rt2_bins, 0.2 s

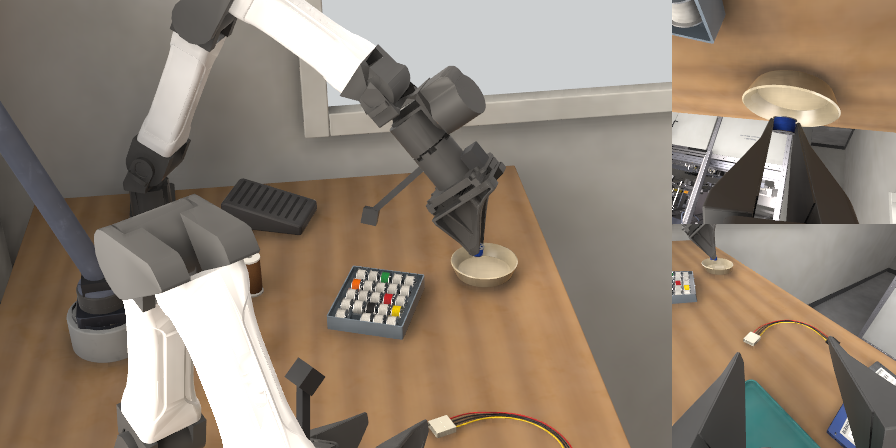R 289 -380 127, 77 59 -23, 63 -69 35, 75. L 488 40 47, 55 -34 -76, 48 87 -4, 19. Camera 144 -1192 859, 11 85 -52, 99 -16 -5

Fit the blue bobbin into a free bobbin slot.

0 128 128 128 128 128 128 0 114 130 136 130 152 142 194
